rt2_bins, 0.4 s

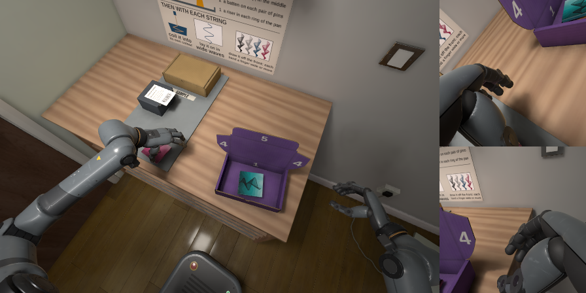R 623 -195 1008, 0 71 -70, 99 10 10, 30, tips 17 24 123, 26 70 124, 6 70 124, -15 70 121. L 480 363 946, -1 -1 -100, -91 41 0, 96, tips 17 16 120, 30 -110 121, 6 -111 122, -18 -111 119. Base. Camera 321 5 1636, 36 27 -89, 55 -84 -3

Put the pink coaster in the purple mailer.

0 128 128 128 128 128 128 175 128 128 128 128 128 128 128 128 128 128 128 128 126 168 121 128 129 177 0 128 128 128 128 128 128 128 128 128 128 128 128 128 128 128
